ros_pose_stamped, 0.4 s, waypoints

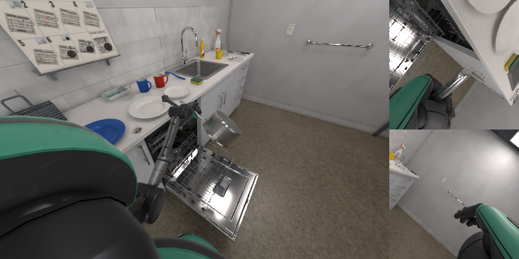R 673 -259 1142, 58 11 -81, 79 19 59, 96, tips 15 -12 123, 22 106 124, 3 106 126, -13 106 122, -28 104 102. L 618 400 1012, 99 -6 13, -15 -34 93, 0, tips 16 -64 102, 21 -42 64, 6 -41 64, -10 -38 59, -23 -38 55. Base. Head 35 40. Camera 93 49 1385, 59 44 -68, 57 -82 -3
right_pose: {position: {x: 0.6730, y: -0.2594, z: 1.1423}, orientation: {x: 0.592, y: 0.745, z: 0.234, w: 0.201}}
right_gripper: {position: 0.0960}
right_thumb: {thumb_x: 0.0147, thumb_y: -0.0121, thumb_z: 0.1228}
right_index: {index_x: 0.0215, index_y: 0.1057, index_z: 0.1241}
right_middle: {middle_x: 0.0035, middle_y: 0.1062, middle_z: 0.1257}
right_ring: {ring_x: -0.0129, ring_y: 0.1063, ring_z: 0.1217}
right_little: {little_x: -0.0279, little_y: 0.1041, little_z: 0.1024}
left_pose: {position: {x: 0.6183, y: 0.3999, z: 1.0124}, orientation: {x: 0.551, y: 0.360, z: 0.605, w: 0.448}}
left_gripper: {position: 0.0000}
left_thumb: {thumb_x: 0.0159, thumb_y: -0.0644, thumb_z: 0.1020}
left_index: {index_x: 0.0209, index_y: -0.0420, index_z: 0.0638}
left_middle: {middle_x: 0.0055, middle_y: -0.0410, middle_z: 0.0638}
left_ring: {ring_x: -0.0102, ring_y: -0.0377, ring_z: 0.0586}
left_little: {little_x: -0.0232, little_y: -0.0382, little_z: 0.0554}
base: {forward: 0.0000, left: 0.0000, turn_left: 0.000}
head: {pan: 0.609, tilt: 0.700}

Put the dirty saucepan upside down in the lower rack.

right_pose: {position: {x: 0.6725, y: -0.2598, z: 1.1426}, orientation: {x: 0.592, y: 0.745, z: 0.234, w: 0.201}}
right_thumb: {thumb_x: 0.0147, thumb_y: -0.0122, thumb_z: 0.1227}
right_index: {index_x: 0.0215, index_y: 0.1060, index_z: 0.1247}
right_middle: {middle_x: 0.0035, middle_y: 0.1064, middle_z: 0.1257}
right_little: {little_x: -0.0278, little_y: 0.1042, little_z: 0.1024}
left_pose: {position: {x: 0.5979, y: 0.4169, z: 0.9172}, orientation: {x: 0.496, y: 0.361, z: 0.615, w: 0.496}}
left_thumb: {thumb_x: 0.0181, thumb_y: -0.0763, thumb_z: 0.0917}
left_index: {index_x: 0.0207, index_y: -0.0410, index_z: 0.0635}
left_middle: {middle_x: 0.0057, middle_y: -0.0397, middle_z: 0.0638}
left_ring: {ring_x: -0.0100, ring_y: -0.0377, ring_z: 0.0582}
left_little: {little_x: -0.0200, little_y: -0.0373, little_z: 0.0536}
base: {forward: 0.0001, left: -0.0001, turn_left: 0.000}
head: {pan: 0.608, tilt: 0.700}
